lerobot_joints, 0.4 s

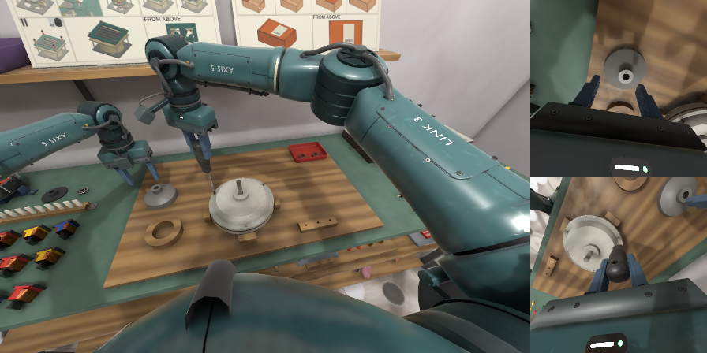R joints 103 -4 -94 58 -77 93 101, 511 64 241, 1 0 -100, 63 78 0, 31. L joints 87 37 -92 66 -91 86 -146, 583 274 120, 1 0 -100, 9 -100 0, 64. Torso joints 387. Base. Camera 109 -18 518, 70 -16 -70, -22 -98 0
{"right_j1.pos": 102.9, "right_j2.pos": -3.5, "right_j3.pos": -93.8, "right_j4.pos": 58.3, "right_j5.pos": -77.1, "right_j6.pos": 92.8, "right_j7.pos": 100.7, "right_grip.pos": 28, "left_j1.pos": 87.2, "left_j2.pos": 37.1, "left_j3.pos": -91.6, "left_j4.pos": 65.7, "left_j5.pos": -91.0, "left_j6.pos": 85.7, "left_j7.pos": -146.2, "left_grip.pos": 58, "t1.pos": 387.0, "forward.pos": 0.0, "left.pos": 0.0, "turn_left.pos": 0.0}

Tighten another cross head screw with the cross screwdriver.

{"right_j1.pos": 103.2, "right_j2.pos": -3.8, "right_j3.pos": -95.1, "right_j4.pos": 57.6, "right_j5.pos": -75.9, "right_j6.pos": 92.2, "right_j7.pos": 123.8, "right_grip.pos": 20, "left_j1.pos": 87.2, "left_j2.pos": 37.0, "left_j3.pos": -91.6, "left_j4.pos": 65.6, "left_j5.pos": -90.9, "left_j6.pos": 85.7, "left_j7.pos": -146.2, "left_grip.pos": 58, "t1.pos": 386.8, "forward.pos": 0.0, "left.pos": 0.0, "turn_left.pos": 0.0}
